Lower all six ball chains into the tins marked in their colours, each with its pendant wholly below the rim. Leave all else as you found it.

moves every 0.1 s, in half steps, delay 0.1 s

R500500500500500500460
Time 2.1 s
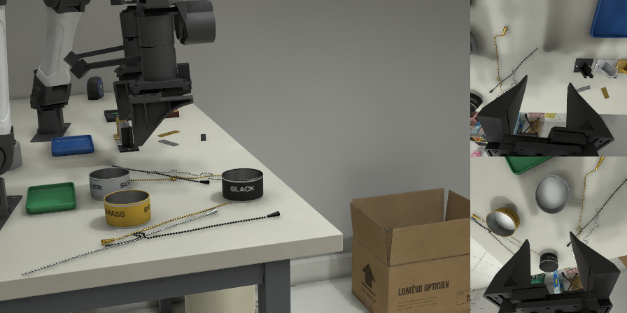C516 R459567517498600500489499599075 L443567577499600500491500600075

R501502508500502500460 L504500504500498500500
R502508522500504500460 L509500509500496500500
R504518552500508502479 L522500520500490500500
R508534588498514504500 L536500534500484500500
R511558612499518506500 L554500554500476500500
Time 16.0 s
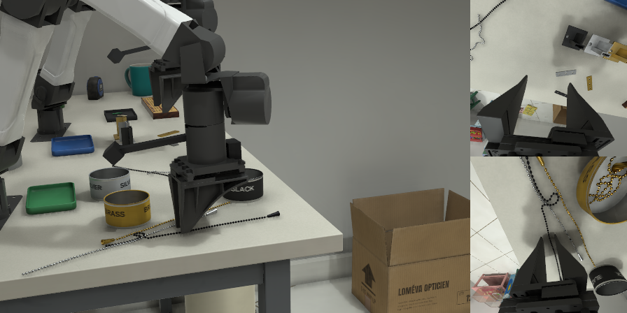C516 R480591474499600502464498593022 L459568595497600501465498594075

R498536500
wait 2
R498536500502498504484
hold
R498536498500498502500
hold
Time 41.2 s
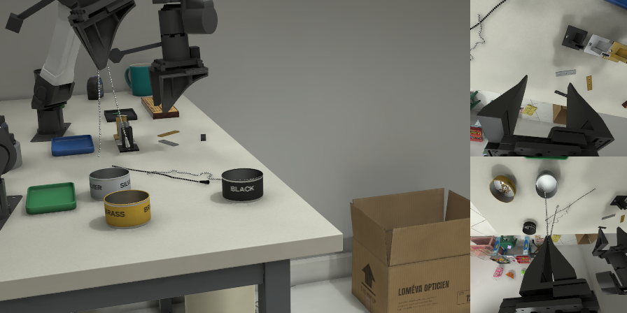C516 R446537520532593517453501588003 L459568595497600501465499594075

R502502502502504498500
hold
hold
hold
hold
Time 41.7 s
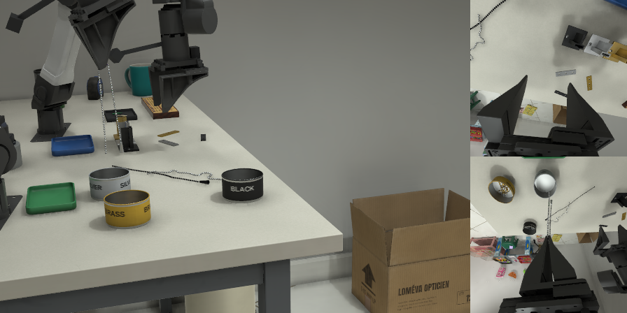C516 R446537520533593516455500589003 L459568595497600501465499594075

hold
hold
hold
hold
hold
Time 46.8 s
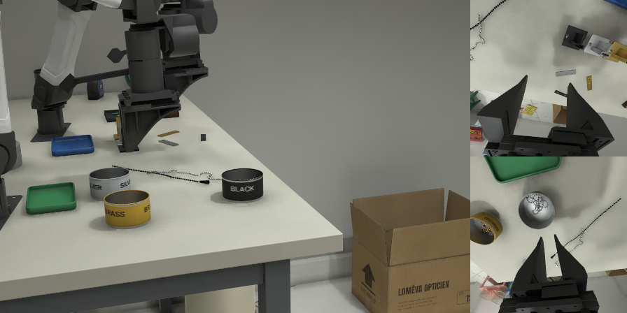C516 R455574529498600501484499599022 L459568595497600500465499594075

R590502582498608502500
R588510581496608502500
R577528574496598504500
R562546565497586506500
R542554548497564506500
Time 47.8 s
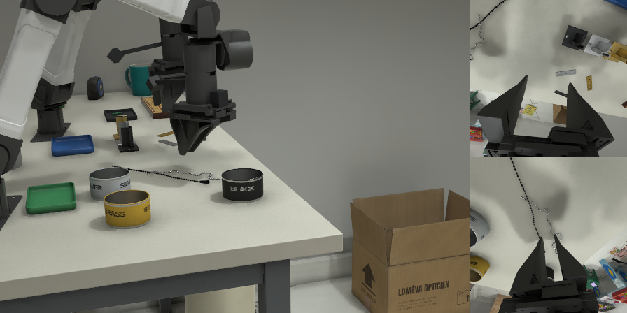C516 R476581547497600500558501581022 L459568595498600500465499594075

R499526510500504502500
R497538510500504502500
R495552511500506502500
R493562509498508504500
R495560509
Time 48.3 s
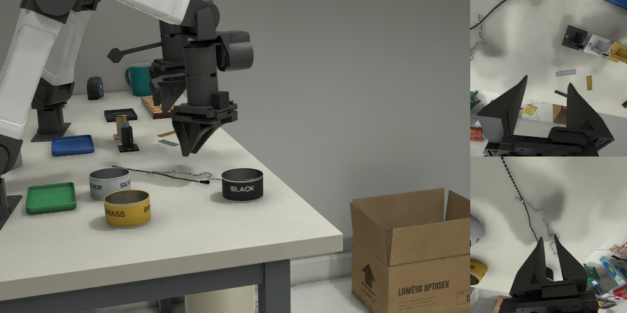C516 R476584547498600501560500580022 L459568595498600500465499594075

R497554510500506502500
R499548510
R499544508
R497542508
R497542506
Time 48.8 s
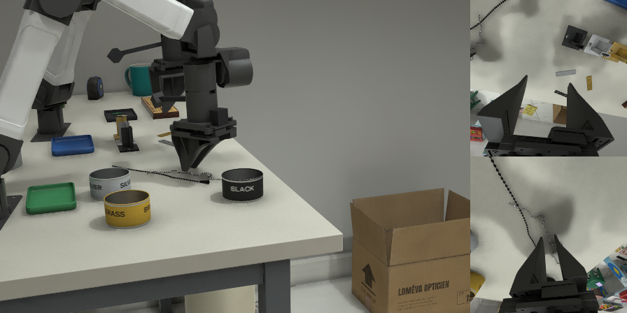C516 R476590548498600501562501578022 L459568595498600500465499594075

R495538507
hold
hold
R495530507500500502484
hold
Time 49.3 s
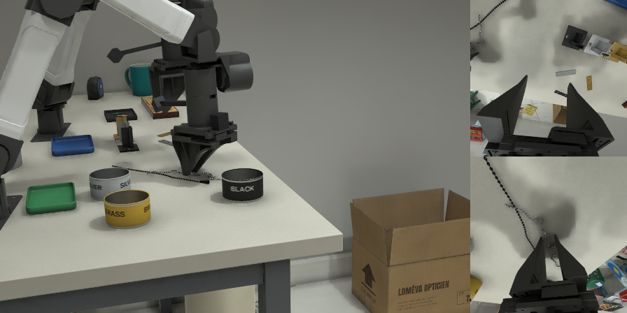C516 R476592547497600500562502578008 L459568595498600500465499594075

R499530512
hold
R499524512
R499514512
R501490512506500495500
R501458512507500491500
R503418510511500487500
R503374510512500481500
R503336508516500478500
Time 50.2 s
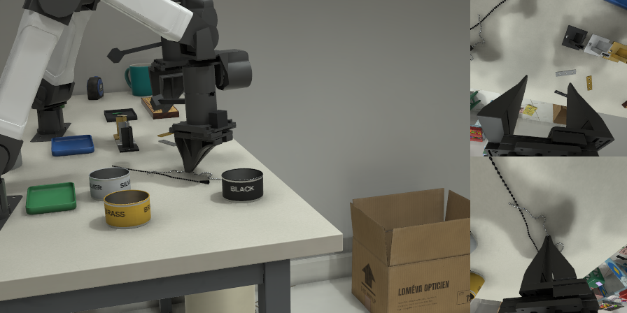C516 R476589547499600501562500578003 L459568595498600500465499594075

R505316506515500474500
R496314498515498476500
R479326488512496481500
R459348474509492487500
R441372460505488489500
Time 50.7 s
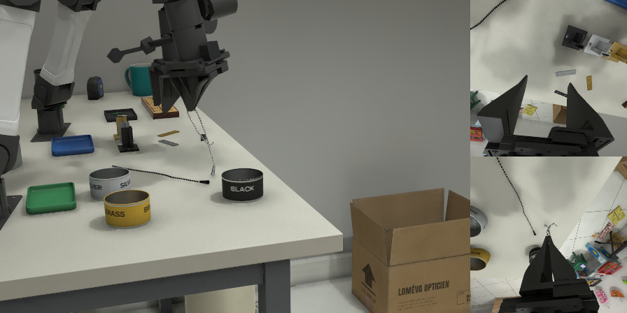C516 R478556548518598511560480578003 L459568595498600500465499594075

R423404444501486492500
R409436430497482494500
R398462417495478494500
R385486406492474499500
R382500405490472499500
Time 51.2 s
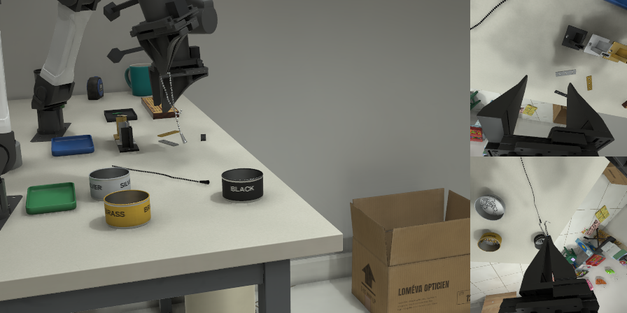C516 R467543539524596513553475581003 L459568595498600500465499594075

R391502412492472499500
R405502424494474497500
R421504439494476499500
R436506453496480500500
R452506467496484502500
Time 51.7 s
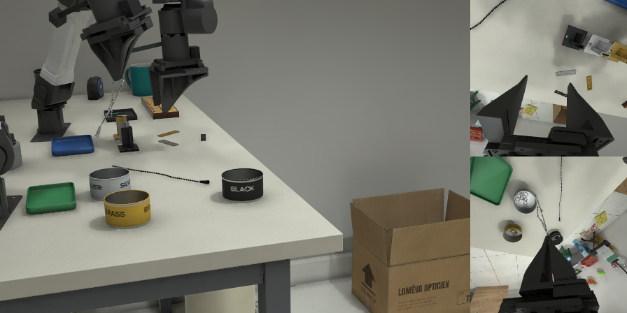C516 R449543523526596512541478589003 L459568595498600500465499594075

R467506478498488502500
R478504486
hold
hold
hold
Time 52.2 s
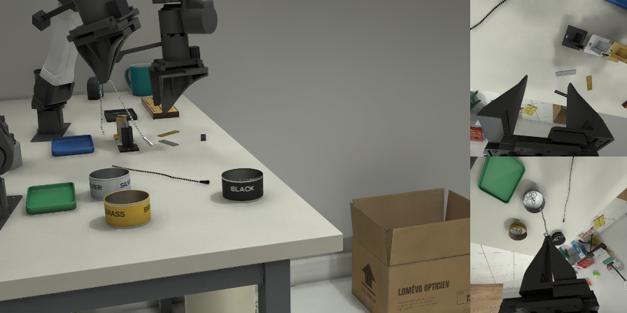C516 R446543521526596512537479591003 L459568595498600500465499594075

hold
hold
hold
hold
hold
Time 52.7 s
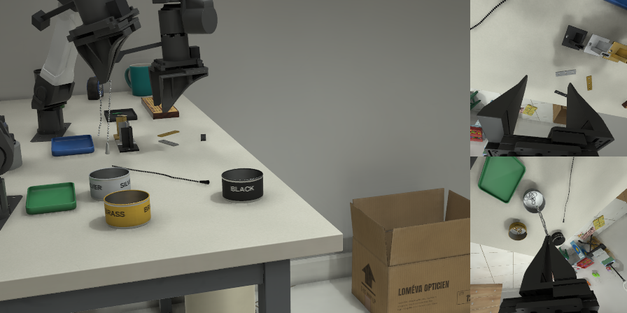C516 R446543521526596512537479591003 L459568595498600500465499594075

hold
hold
hold
hold
hold
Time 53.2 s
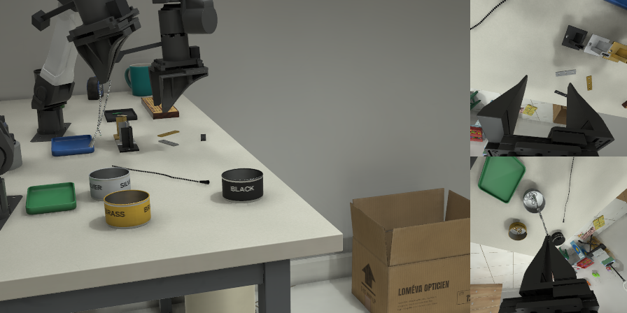C516 R446543521526596512537479591003 L459568595498600500465499594075

hold
hold
hold
hold
hold
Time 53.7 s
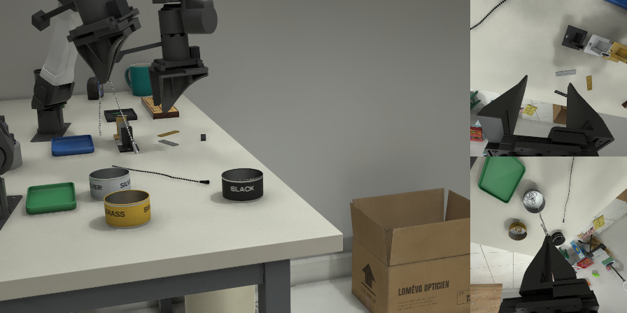C516 R446543521526596512537479591003 L459568595498600500465499594075

R490512497500500504500
R488526497499500508500
R488550497497500512500
R490576499496500515500
R496604502494500519500
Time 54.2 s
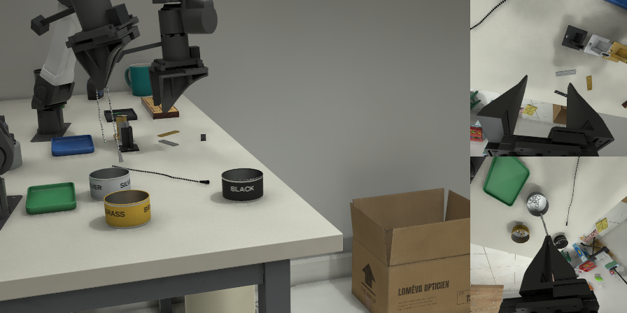C516 R444547520521597510537482591003 L459568595498600500465499594075

R500626504492500521500
R507640505491502523500
R511646507491502523500
R513636509492502517500
R517620508493502513500
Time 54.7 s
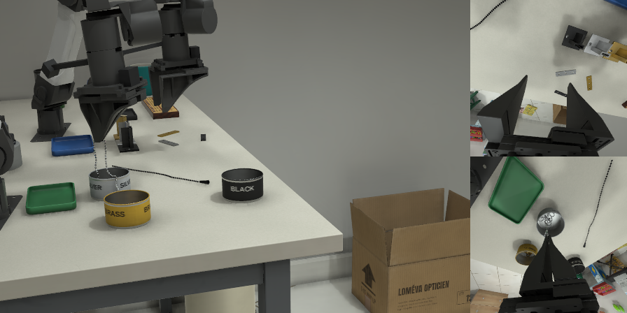C516 R441570520502600504540495592003 L459568595498600500465499594075

R517592508495502507500
R519568508496502502500
R515542508
hold
R506514503
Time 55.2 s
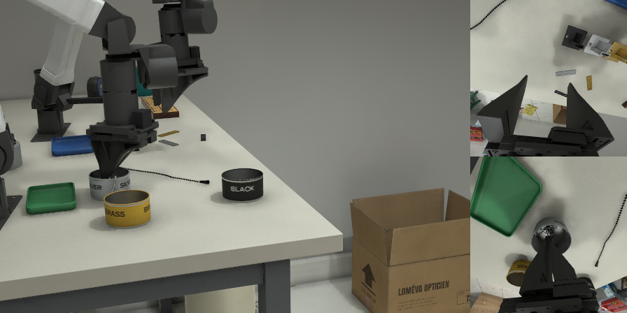C516 R443584521496600502540500592003 L459568595498600500465499594075

R502510502498500500500
R498510500
R496510498498500502519
hold
hold
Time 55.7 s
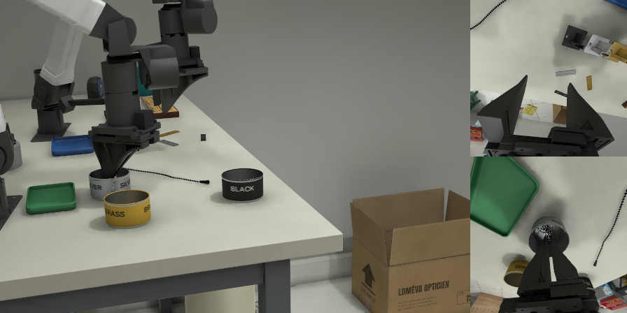C516 R444584521497600502540499592022 L459568595498600500465499594075

hold
R496506498
R496490498
R498470500
R503444512496502502500
R519424528498506500500
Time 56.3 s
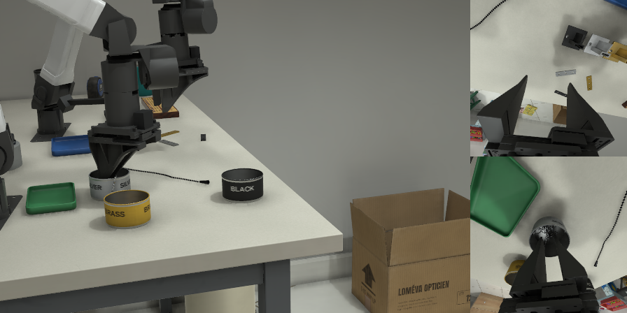C516 R443583521496600502540500592022 L459568595498600500465499594075

R539430556498512498500
R551454581496520500500
R558486600495528507500
R565510613495534509500
R567530609494534505500
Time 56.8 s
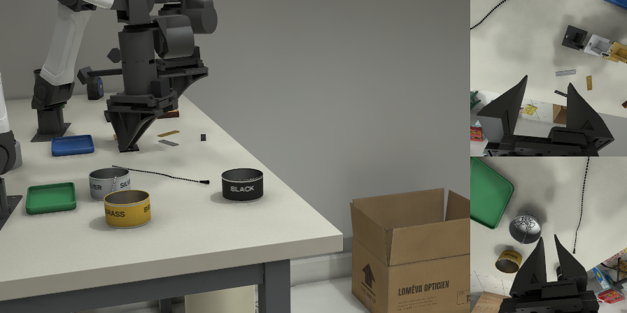C516 R452574533498600502545499589022 L459568595498600500465499594075

R561546596496532500500
R546552569498526500500
R533548545498520498500
R525532525
hold
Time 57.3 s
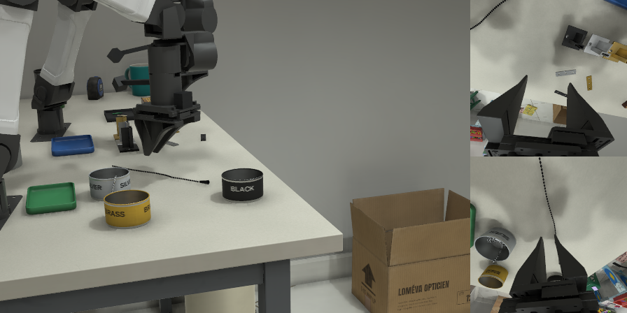C516 R460582547495600500557503582022 L459568595498600500465499594075

hold
hold
R509518509
R509530507
R509544509
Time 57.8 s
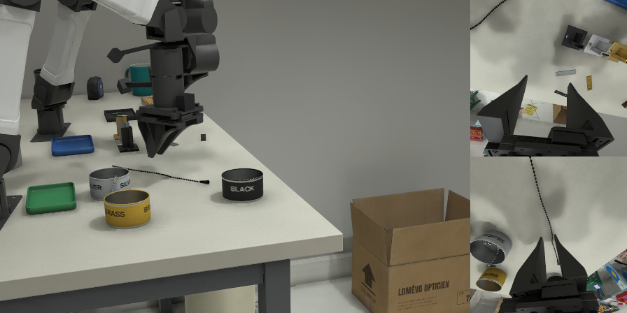C516 R461582548496600501559501581022 L459568595498600500465499594075

R505554507
R500556504498502500500
R498552502
R500544502
R502540504
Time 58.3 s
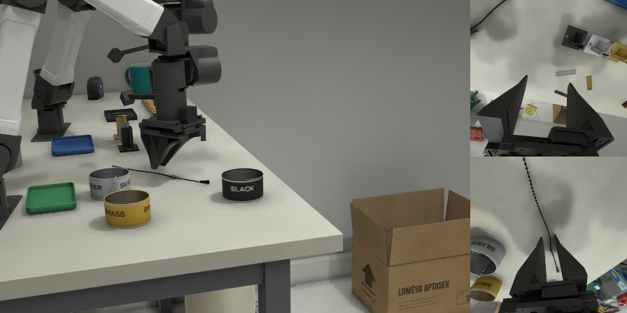C516 R462589548497600501559501581022 L459568595498600500465499594075

R500540504
R498542502498500500500
R496536500
hold
hold
R496530500498500500484
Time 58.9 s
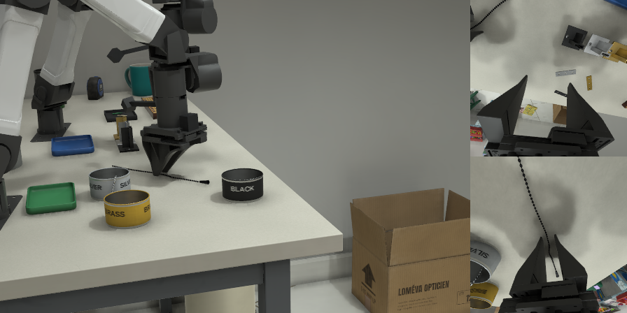C516 R462592549498600502559500581022 L459568595498600500465499594075

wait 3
R503524510
R503514510
R505492509504500496500
R505462509505500491500
R505424511509500489500
R507382511510500485500
R509344511514500480500
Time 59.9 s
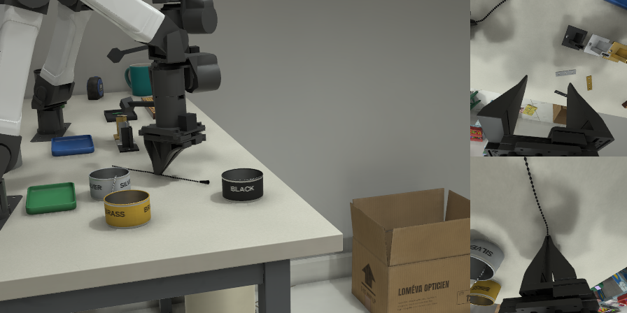C516 R461589548498600501559501581003 L459568595498600500465499594075

R511324509514500480500
R508328497510498483500
R506342483507496489500
R512366466503494492500
R520392449499490492500
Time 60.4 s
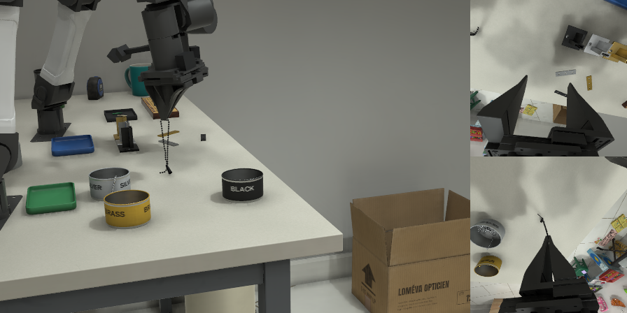C516 R467563550512599509558485580003 L459568595498600500465499594075

R536420429497488492500
R553450417493484491500
R570476407489480491500
R587498401487476491500
R599512398485472492500
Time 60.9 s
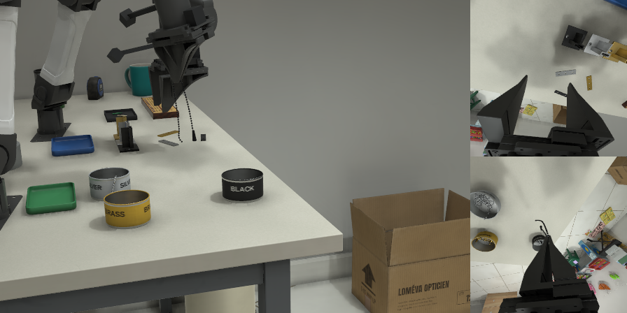C516 R477546538521597510553480582003 L459568595498600500465499594075

R603514398487472489500
R600510402486470487500
R593504413488472485500
R582504426490474487500
R570504442493478489500
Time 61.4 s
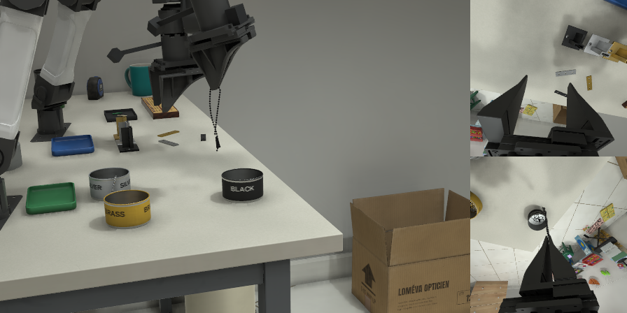C516 R493548522525597506544483588003 L459568595498600500465499594075

R555506455493482491500
R541506469495484494500
R528504481498488496500
R519504488
hold
